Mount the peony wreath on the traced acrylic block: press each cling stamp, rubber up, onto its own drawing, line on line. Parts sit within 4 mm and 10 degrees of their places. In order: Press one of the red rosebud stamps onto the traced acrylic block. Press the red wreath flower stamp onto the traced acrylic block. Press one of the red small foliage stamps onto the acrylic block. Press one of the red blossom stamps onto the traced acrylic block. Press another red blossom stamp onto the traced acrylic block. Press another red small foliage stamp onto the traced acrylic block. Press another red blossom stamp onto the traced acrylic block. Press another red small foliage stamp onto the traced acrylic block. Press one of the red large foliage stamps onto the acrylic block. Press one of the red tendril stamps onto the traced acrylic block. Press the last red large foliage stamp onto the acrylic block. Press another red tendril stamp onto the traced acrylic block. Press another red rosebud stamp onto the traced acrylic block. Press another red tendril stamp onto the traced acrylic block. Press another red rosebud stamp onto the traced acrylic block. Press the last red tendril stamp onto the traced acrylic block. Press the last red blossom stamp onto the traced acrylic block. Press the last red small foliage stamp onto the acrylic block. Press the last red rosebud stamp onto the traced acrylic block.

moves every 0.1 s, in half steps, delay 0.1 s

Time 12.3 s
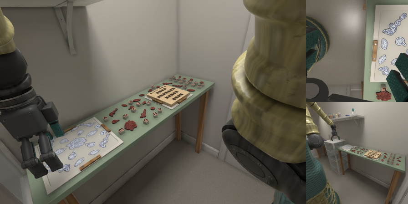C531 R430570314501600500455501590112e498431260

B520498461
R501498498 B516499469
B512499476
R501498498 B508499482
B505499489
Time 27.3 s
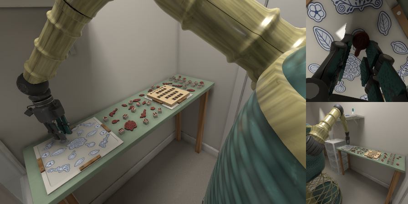C531 R394601360504600499517500599024e488473348

R503524497
R501518498
R499514498
R500512500
R500512500
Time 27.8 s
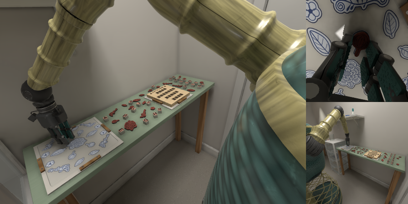C531 R395605360504600499517500599024e487475348

R500506500
R500502500499500498511
hold
hold
hold
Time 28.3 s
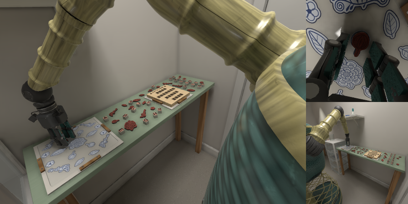C531 R395606360504600499517500599035e486475348

hold
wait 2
R500486500
R502472499500498500500
R509462504500492500500
R519462507500484500540
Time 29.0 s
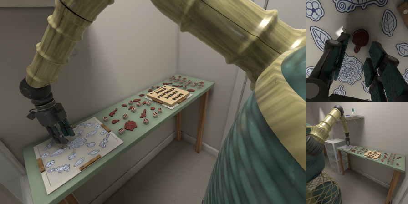C531 R396601360504600499514500599035e489472348

R533472514500474500540
R549486517500466500540
R560492522499464502530
R568492526499464502500
R575494531500464500500
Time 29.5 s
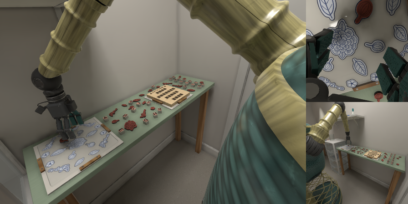C531 R409596365503600500484500599081e501464356

R577494530500464500500
R579496530500464500500
R581496529498464501500
R581500529498464501500
R580504531500464500500e567488554
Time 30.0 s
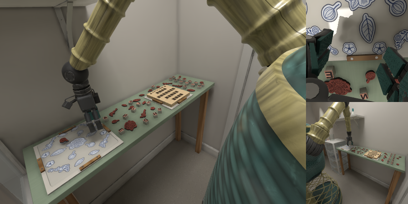C531 R431595373501600500451500587081e519457369

R580504531500462500500e569492551
R577504530498462501500e567494547
R574508527500464500500e565498546
R567508525500464500500e562502543
R555508520498466501500
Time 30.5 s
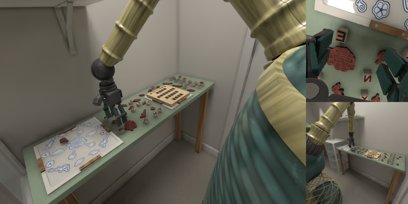C531 R452597381500600501423500564081e537456382

R544504517498470501500
R530502512500478500500
R518502505499486498500
R506502500499494498500
hold
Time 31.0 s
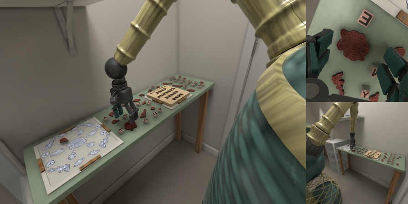C531 R460598384500600499413500549081e545457388

R500500500
hold
R502502499
R504516501502502499500
R506532500502504499500
R506540498
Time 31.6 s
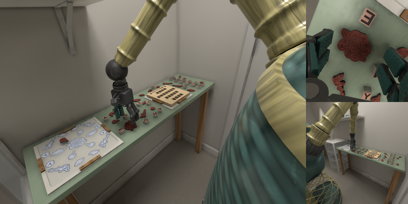C531 R460602384500600500414500550081e543458387

R504542499500502500500
R502534499
R500522500
R500514500
R502508499
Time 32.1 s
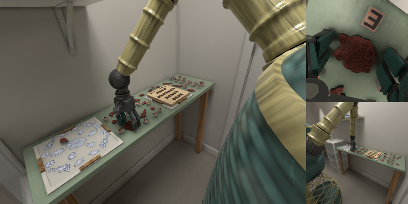C531 R461610384500600500414500551081e538461388

hold
R499500498
R499500498500500500479
hold
hold
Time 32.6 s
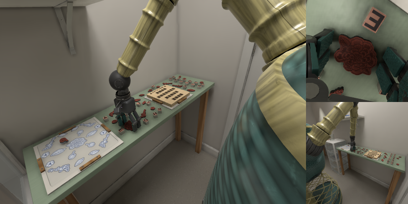C531 R461610384500600500414500551068e537461388

hold
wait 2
R500486500500500500490
R498470501
R498456499500502500500
R495452497500508500500
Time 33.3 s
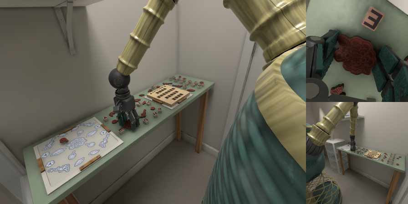C531 R461606384500600500414500551067e541458387

R488458493500516500500e516482491
R478468490498522501500e498486486
R468482484498530501500e478488473
R461490480500536500500e462492467
R454494478500538500500
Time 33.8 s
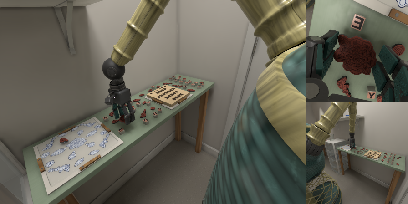C531 R455598381500600499427500568067e538454381

R452496476500536500500
R449496475501536502500
R449496475499538502500
R449496475499538502500
R452498476501536502500
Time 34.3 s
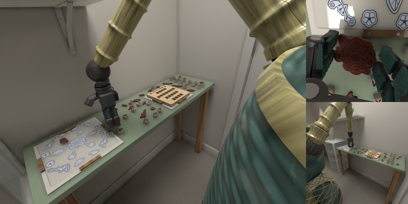C531 R442596375499600499456500590067e525454370

R451498474501536502500
R451498474500536500500
R452500476500536500500
R450502477499538502500
R449502475499538502500
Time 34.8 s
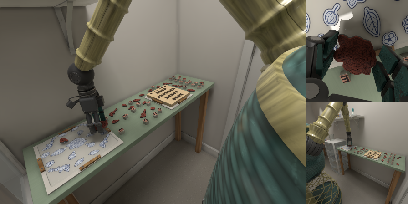C531 R428596368498600500489500599067e512454358

R451502474501536502500
R451506474501536502500
R451506474501538502500
R454506476501538502500
R459504478501536502500
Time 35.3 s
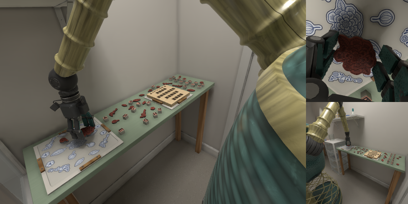C531 R415598361497600501526500597067e500458345

R466504483501534502500
R471504487500530500500e480512481
R481504491500522500500e490510501
R490502494500514500500e497506505
R497500497500508500500e501502502
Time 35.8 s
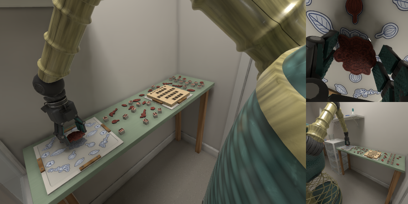C531 R407599358497600502551500586067e495461340

R499498498
hold
hold
R502512499
R502526499
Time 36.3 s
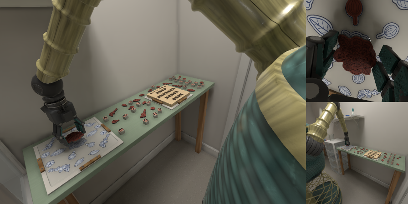C531 R407600357497600502553500585067e495461340

R502530499
R499526498
R499518498
R500514500
R502512499
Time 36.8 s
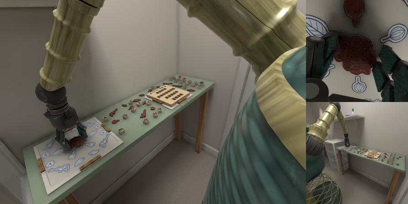C531 R407606357497600502553500585067e492464341

R502510499
R500506500501500502490
R500500500500500500510
R500500500
hold
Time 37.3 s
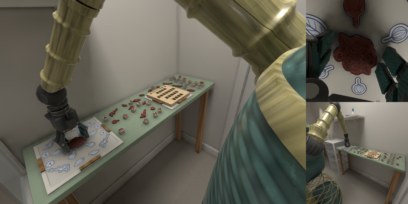C531 R407607357497600502552500585078e492465340

hold
hold
hold
R500486500
R501472502
R507462509500498500500
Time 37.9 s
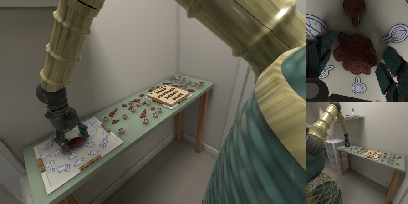C531 R407605357497600502553500585078e493463340

R515462517500494500460
R525472530500492500460
R535484544500490500460
R546490560499488498467
R553490570498488499500
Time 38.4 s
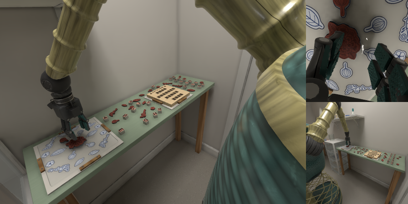C531 R413597365497600502546500589033e502458348

R555490578498488499500
R555492582499488498500
R549494586501488498500e545500564
R547496591501488498500e546506566
R542498596499488498500
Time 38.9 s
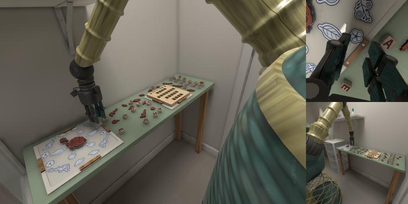C531 R428595388498600501536500593032e515457366

R537500600499488498500
R533504603499490498500
R530506606502490499500
R525508603502488499500
R521508596501488498500
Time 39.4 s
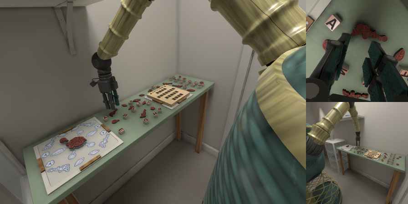C531 R437596416499600500525500597032e525464383

R517508581499490498500
R512506563500490500500
R508502541502492499500
R505502524
R501502510502498499500
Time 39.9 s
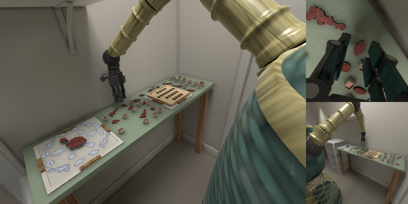C531 R441597434500600500516500599032e528470391

hold
R500498500
hold
hold
hold
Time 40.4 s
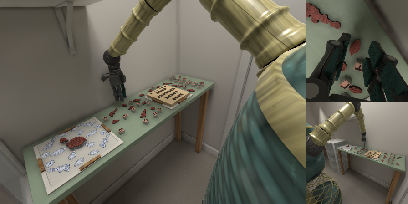C531 R441597435500600500516500599032e528470391

R502516499500504500500
R504532499500506500500
R504540499500506500500
R504540499500504500500
R503532497
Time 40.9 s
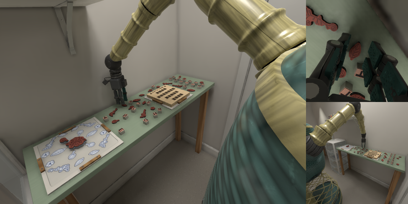C531 R442605435500600500520500598032e526474392

R499524498
R498514499
R499508498
hold
hold
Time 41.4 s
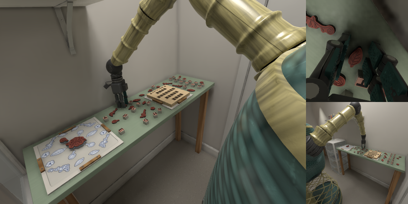C531 R442609435500600500520500598032e524476393

R500498500500500500468
hold
hold
hold
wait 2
R500486500
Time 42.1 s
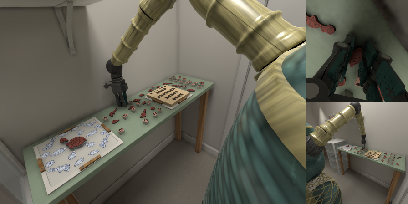C531 R442609435500600500520500598019e524476393

R499472498e515488500
R499458496
R500450492500496500500
R500456471500492500500
R497466447500488500500
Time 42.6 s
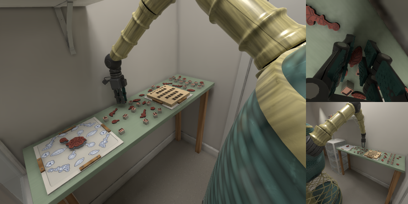C531 R442600433500600500518500598019e528470390

R495476423500484500500
R492486407498482501500
R489490397498482501500
R485490394499482502500
R476492394501480502500
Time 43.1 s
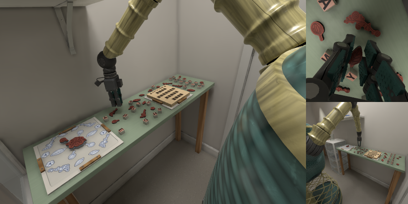C531 R440595409499600500502500600019e527460380

R468494403500480500500
R460496411498480501500e474496476
R453498422499482502500e474504482
R444500433499482502500
R433500438498480501500
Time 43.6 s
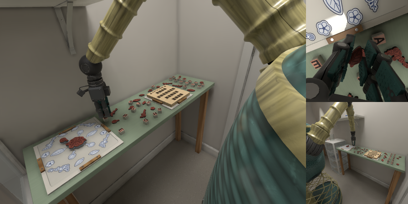C531 R430594385498600500484499599019e519459372

R421504448498480501500
R413506458499482502500
R405508467499482502500
R399508475501482502500
R398510479501480502500
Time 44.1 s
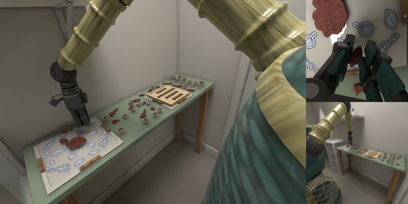C531 R406595373498600499466501594019e503470368

R404510484499480504500
R418508490499482504500
R436506495501486504500
R455504496501488502500
R474502497501492502500
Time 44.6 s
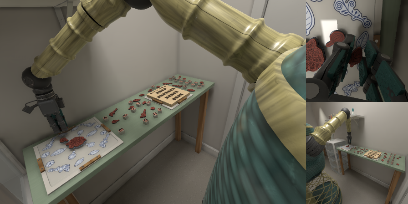C531 R384597369497600498451500587019e490484366

R488500501
hold
hold
R502514499
R502526499
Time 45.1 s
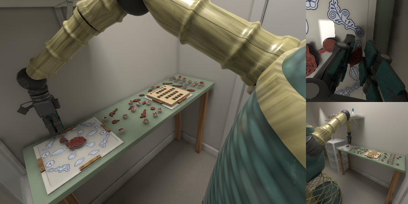C531 R381598369496600498449500586019e489485366

R502530499
R502524501500502500500
R502518499
R500514500
R500512500e498510507
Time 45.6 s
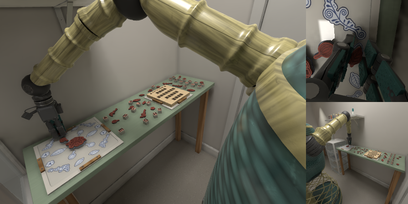C531 R382605370496600498450500586019e488488367

R499510498
R500506500
R500504500500500500511
R500502500
hold
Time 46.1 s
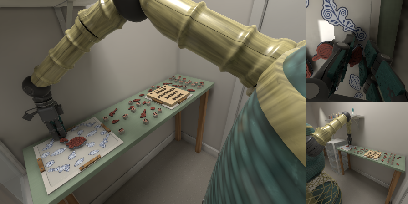C531 R382605370496600498450500587025e488489367

hold
hold
hold
R499486498
R500472500
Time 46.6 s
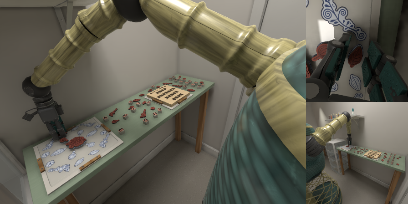C531 R381605370496600498450500587030e488488367

R510462506500506500500
R524462510499514498509
R543474519499524498500
R560490529500530500500
R577494536500532500500
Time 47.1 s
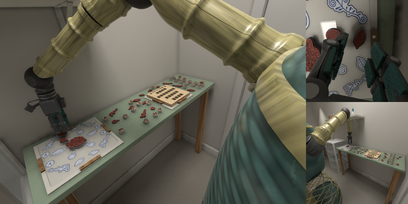C531 R390597374496600499465500594039e495478367

R588492539499534498500
R594492544499534498500
R599492547499532498500e561452516
R599494549499532498500e563454515
R597494549499534498500e559458510
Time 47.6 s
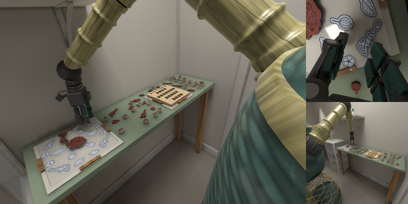C531 R416596386496600500496500600039e511464371

R595494550501534498500e556460507
R595494550501532498500
R594494552499532498500
R594494554499534498500
R591494555499534498500
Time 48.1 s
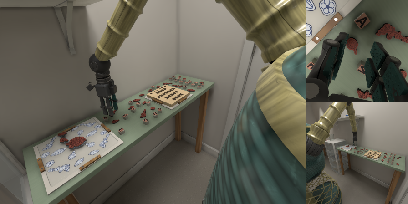C531 R443594400496600501528500596039e527454373

R588494554499534498500
R587496558501534498500
R587496558501532498500
R586498561499532498500
R583498564499534498500
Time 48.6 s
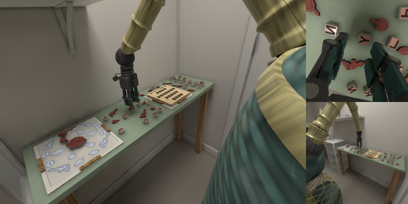C531 R467593416497600501557501582039e540449375

R581498564499534498500e539494514
R579498565501532498500e538496516
R577498567501532498500
R576500570499534498500
R573500573499534498500
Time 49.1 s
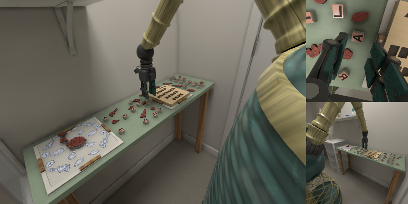C531 R489593434498600501580501560039e552448380

R571500573501532498500
R569500576501532498500
R567502576500534500500
R566502579500534500500
R564504580501534498500
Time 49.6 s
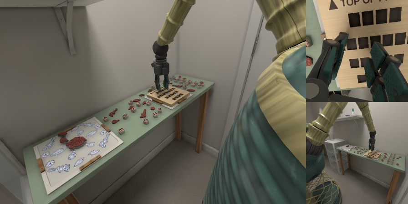C531 R508593456499600501595501531039e559452387

R561502583501532498500e516522529
R561502583502532499500e520526534
R561504584500534500500e516528533
R558504586499534498500e510532535
R554504589501532498500
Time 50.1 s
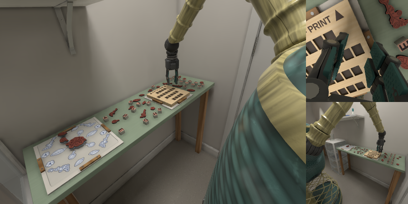C531 R525594479500600500600500500039e563459396

R554504589502532499500
R554504589502534499500
R554506589502534499500
R552506589500534500500
R550504590500534500500
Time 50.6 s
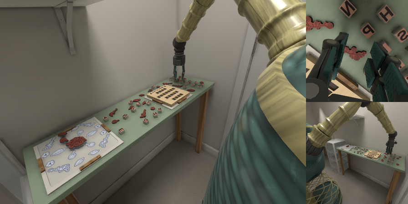C531 R540596504500600500595500468039e565472407

R547504586502532499500
R543504579502532499500
R535502565502530499500
R527502551502526499500
R518502532502520499500
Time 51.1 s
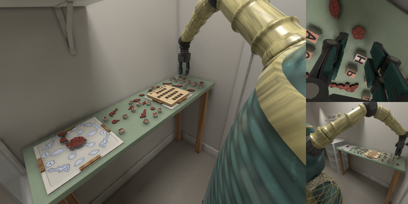C531 R552597524500600499582500442039e566488417

R510500520502514499500
R504498507502508499500
R500498500
hold
hold
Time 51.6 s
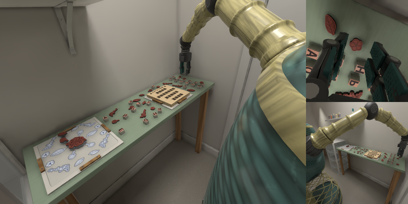C531 R553598527500600500577500437039e566490418

hold
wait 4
R499512498
R499530498
R499540498500502500500
R500540500
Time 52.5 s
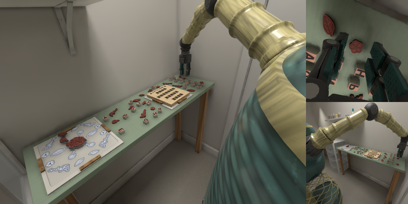C531 R553603527500600500577500436039e565493419

R499532498
R499522498
R499512498
R499506498
hold
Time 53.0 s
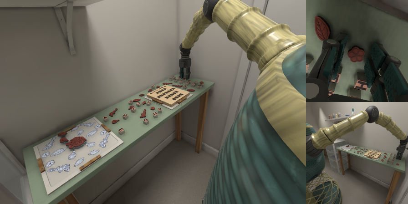C531 R553609527500600500577500436039e565496421

hold
R500498500500500500461
hold
hold
hold
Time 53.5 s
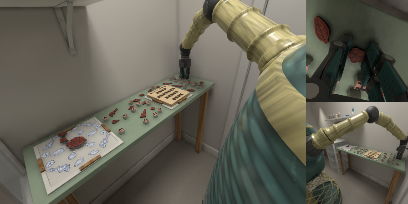C531 R553609527500600500577500436026e565496421

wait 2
R499484498
R499468498
R496454495
R493450491500498500500
R479456479500494500500
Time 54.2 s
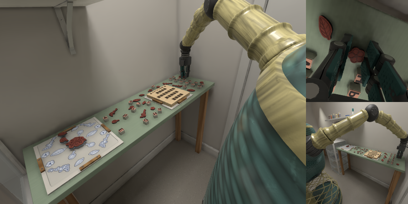C531 R553602526500600500577500436026e565491419

R467466464500492500500
R452478447500490500500e485450469
R440486434500490500500e479448464
R431490424500488500500e468448459
R425492419499488498500e463450457
